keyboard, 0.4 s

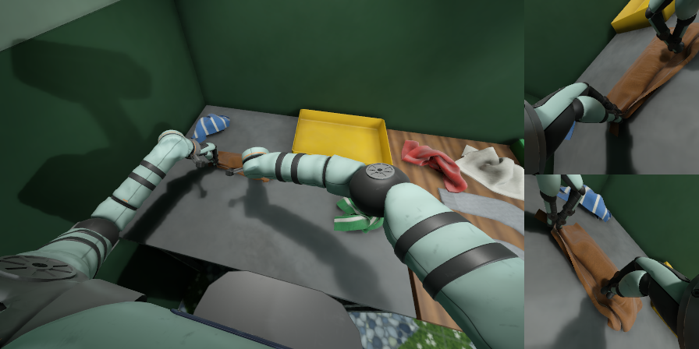R -49 568 424, -9 100 4, 3 -3 100, 0, tips 11 47 102, 18 36 103, 3 38 106. L -197 567 469, 9 100 -2, -44 2 -90, 0, tips 13 -35 106, 18 -44 106, 4 -41 105. Base. Head 14 49. Camera 1382, -2 81 58, 100 2 0

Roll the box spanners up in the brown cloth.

R> d4 r10 w8 i3 thumb -3 -17 9 index 2 12 6 middle -1 8 4 L> d4 r12 w9 i3 l1
